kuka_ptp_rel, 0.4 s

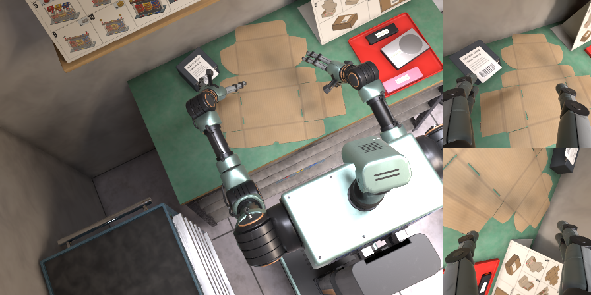R joints -1 2 106 16 -67 -28, 556 -193 988, 60 22 -77, 67 39 63, 126, tips 0 -75 146, 12 74 147, -12 74 147. L joints 23 -1 79 25 -70 58, 664 134 1009, 50 -42 -76, -53 -84 12, 126, tips 0 75 145, 12 -74 147, -12 -74 147. Torso joints 888. Base. Camera -43 236 2571, 30 0 -95, -41 -90 -13

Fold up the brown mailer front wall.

R: PTP_REL {A1 1.66, A2 -1.71, A3 -2.08, A4 -1.76, A5 -0.25, A6 -0.64}
L: PTP_REL {A1 1.67, A2 1.03, A3 -3.50, A4 1.64, A5 1.17, A6 -0.69}
SET_base({forward -25.9, left -25.9, turn_left -0.02})
